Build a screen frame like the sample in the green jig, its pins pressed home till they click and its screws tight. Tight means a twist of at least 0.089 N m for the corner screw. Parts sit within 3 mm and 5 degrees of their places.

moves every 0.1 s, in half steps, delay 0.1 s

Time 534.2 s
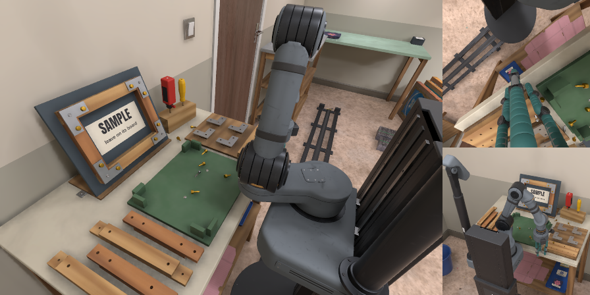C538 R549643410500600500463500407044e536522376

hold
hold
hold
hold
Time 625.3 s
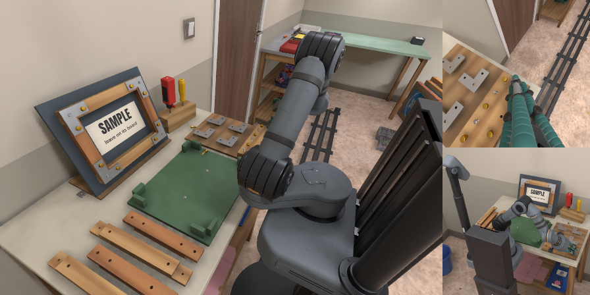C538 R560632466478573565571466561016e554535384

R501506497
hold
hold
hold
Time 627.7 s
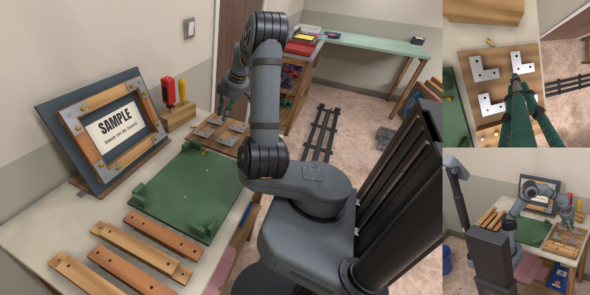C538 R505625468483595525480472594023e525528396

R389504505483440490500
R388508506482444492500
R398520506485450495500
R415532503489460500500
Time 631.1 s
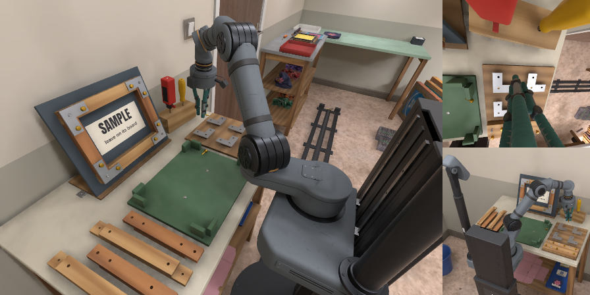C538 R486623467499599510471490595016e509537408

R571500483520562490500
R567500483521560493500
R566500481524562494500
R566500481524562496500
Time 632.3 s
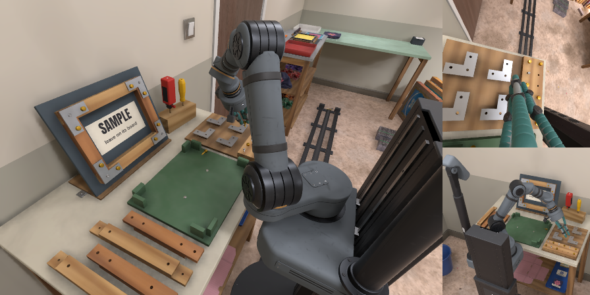C538 R530622456536581545580448529016e517530376

R576502479542550513500
R580510478542548513500
R578518478540542513500
R556526483532532510500
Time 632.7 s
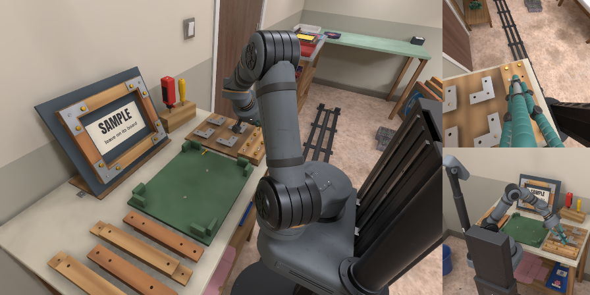C538 R547623451546570554588455483016e524532369

R532532489520520507500e509524507
R514530496510510502500e499516513
R504520498e493506514
R501510497e495504509
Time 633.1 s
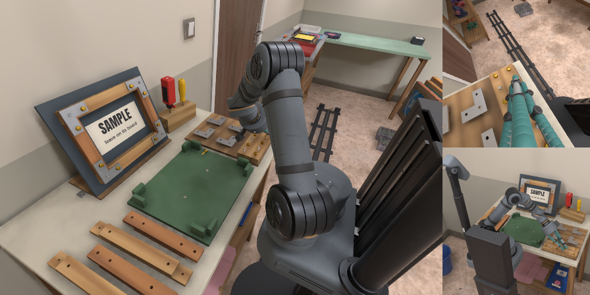C538 R554629450550565558587463466016e527537369

hold
hold
hold
hold
R503502501
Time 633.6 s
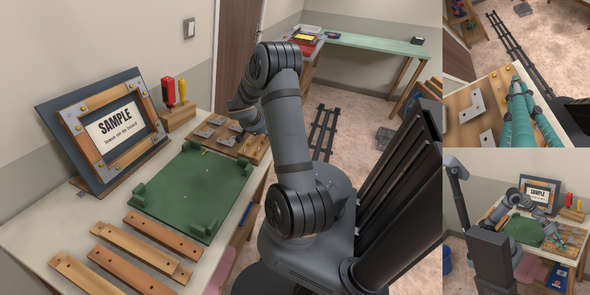C538 R554630449550565557586463466016e527538370

R505504502
R502506499e495500509
R498508496
R494504496
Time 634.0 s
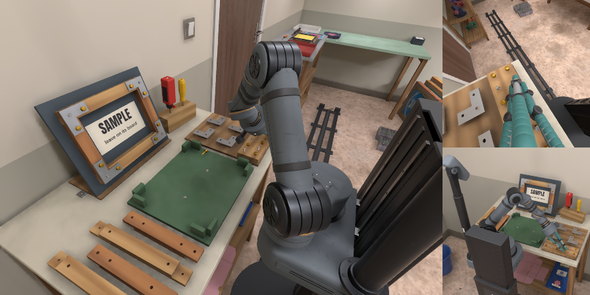C538 R554631449550565557586463466016e526538371

R495500493
R495500493
R495502493
R492502492
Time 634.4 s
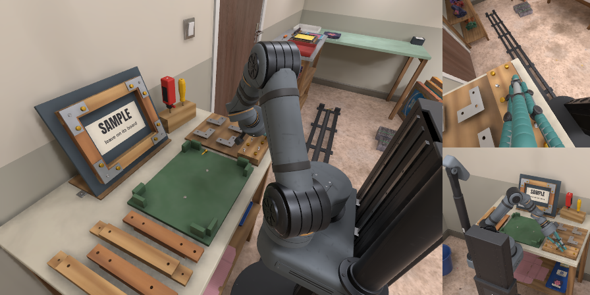C538 R553631448550564557586463466016e526538370

R492504492
R496506495
R498508496
hold
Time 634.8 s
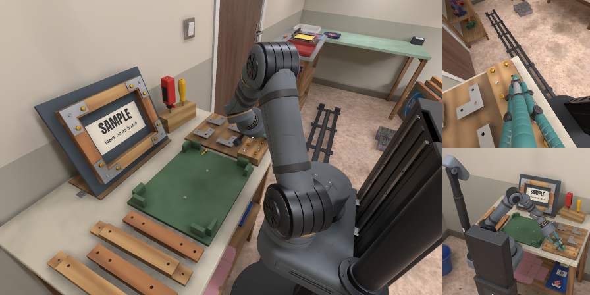C538 R552632447550565558586463466016e525538370

hold
hold
R500500500500500500510
hold
hold
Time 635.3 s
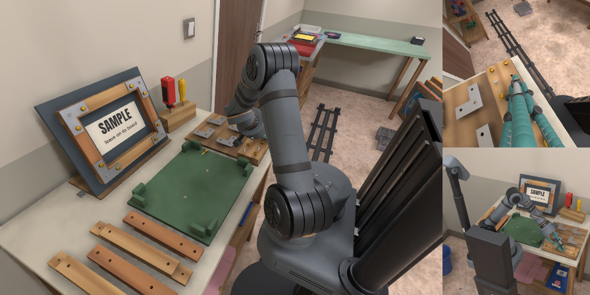C538 R552632447550565557586463466016e525538370

hold
R500500500
hold
R500492500
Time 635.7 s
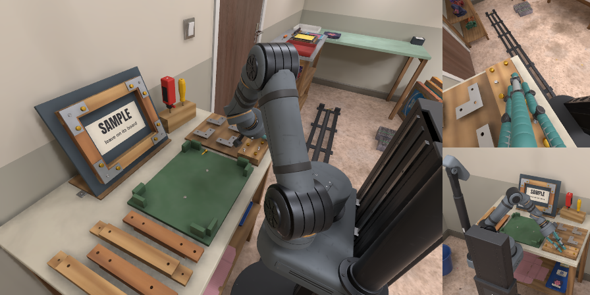C538 R552632447550564558586463466026e525538370

R500474500
R488464496497500503500
R465466489492500508500
R443476483486500514497
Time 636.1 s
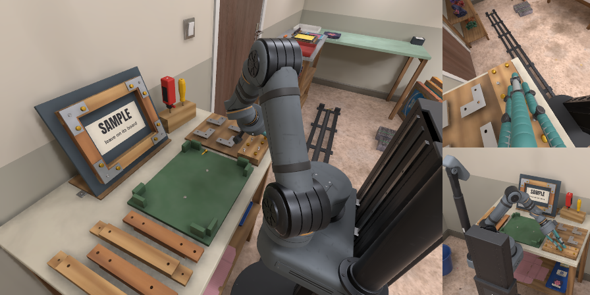C538 R551627446550566557587464466026e525535367

R427488476482498520500
R422496474480498524500
R425500475479498526500
R425502477477496527500
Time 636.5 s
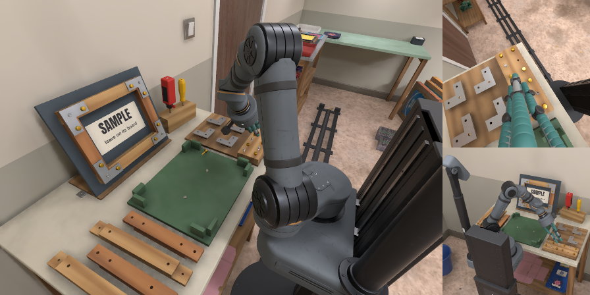C538 R536624441539578549592472471023e522528363

R430504477477496527500
R430502477477498529500
R430502477479498528500
R429504476477496527500
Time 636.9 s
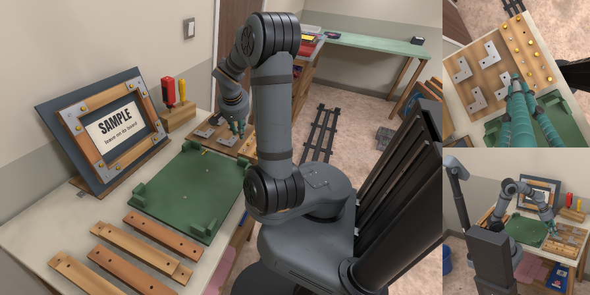C538 R521624436521591535596487477023e520524364

R426504474477496527500
R423506476479496528500
R422512474479496528500
R433520476481498523500
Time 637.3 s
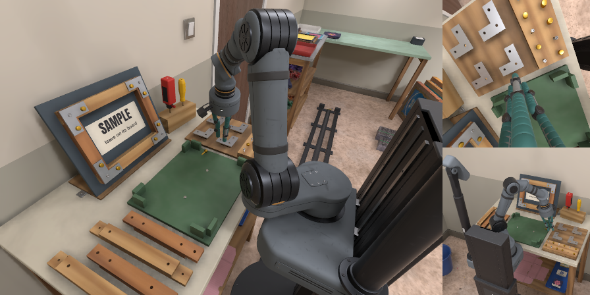C538 R504625430502598520598502481023e519524367

R454528484487498516500
R476528490493500509500
R493522494
R499512498
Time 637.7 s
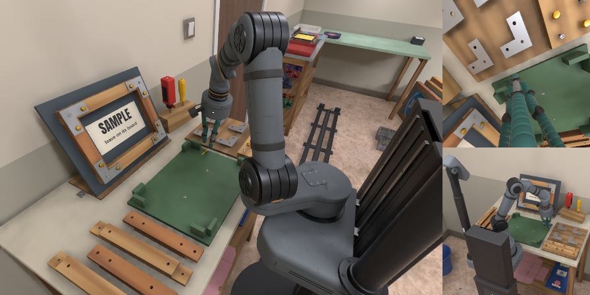C538 R494630427489599510597512481023e517526372

R500506500
hold
hold
hold
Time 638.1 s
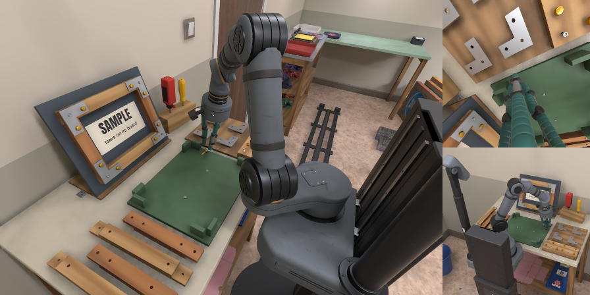C538 R494632427489599510597513481023e517526373

hold
R496516502
R494532502498498501500
R494532502
R497522503
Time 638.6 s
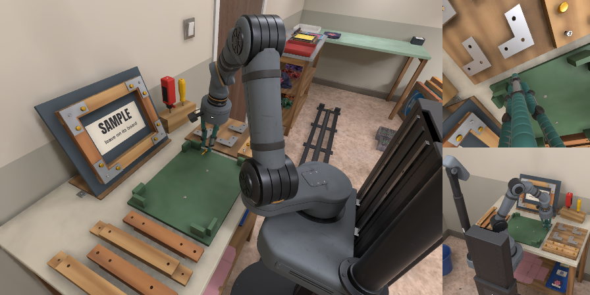C538 R493636427489599509597513481023e516528375

R498512501
R500506500502500499491
hold
R500502500
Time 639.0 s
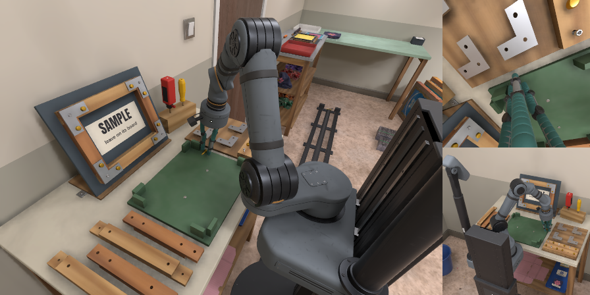C538 R492639427489599509597513482022e516529377

hold
hold
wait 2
R500484500
R503462501
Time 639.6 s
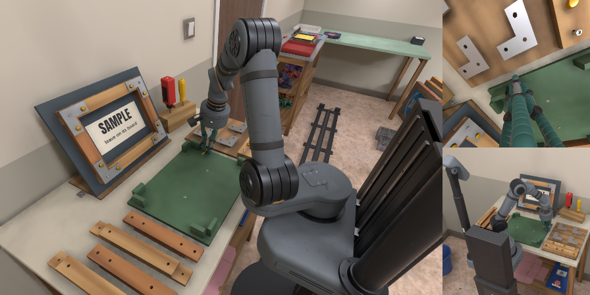C538 R492639427489599510597513482016e516529377

R514440507502504495500
R533432517505506487500
R557444528508508482500
R581466538510512476500
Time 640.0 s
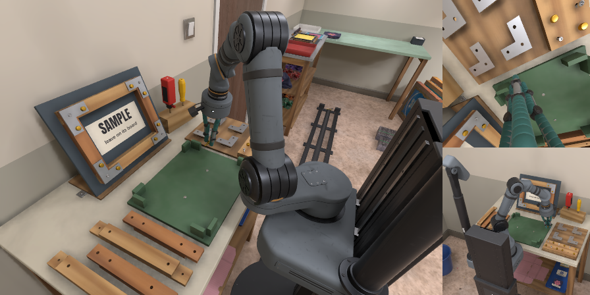C538 R496627429493599512598509480016e518525372

R591484542513514473500
R594494543514514470500
R593498541514514470500
R591500540515514470500
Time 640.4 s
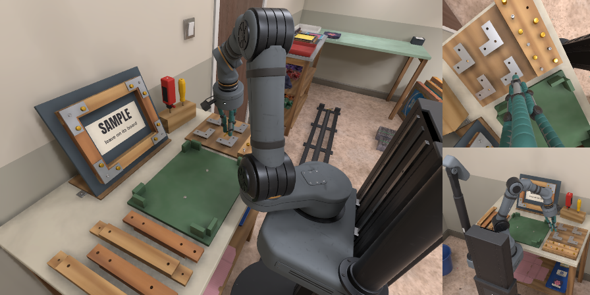C538 R515622437514597520595493470016e519524372

R589500541516512472500
R591500540516512472500
R593500541518512471500
R594500543519512473500
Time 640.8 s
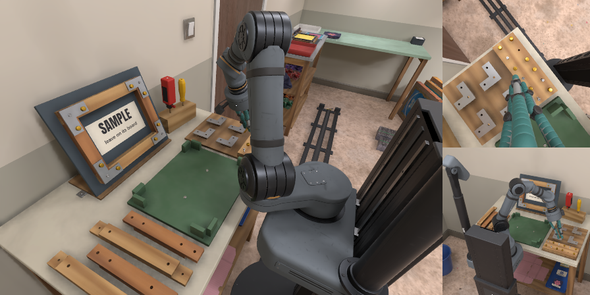C538 R535622446536589528589478459016e520526376

R589506541518510475500e511530526
R583512537515508479500
R558522525512506486500
R533530517507502491500
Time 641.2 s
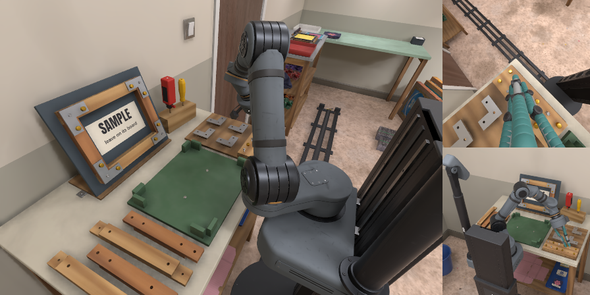C538 R555623455553577535580468449016e522532382

R514526507504500494500
R504516500
R502508499
R500504500
